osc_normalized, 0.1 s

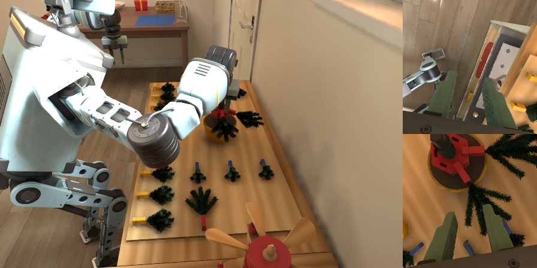R 467 -423 219, 25 23 -94, 61 -79 -4, 34. L 378 268 175, -1 0 -100, 89 -46 -1, 34. Base. Camera -53 -1013 700, 47 64 -61, 80 -59 0

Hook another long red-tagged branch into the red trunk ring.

[-0.104, -0.097, -0.001, -0.001, -0.003, -0.277, 0.39, 0.000, 0.000, 0.000, 0.000, 0.000, 0.000, 0.39, 0.000, 0.000, 0.000]
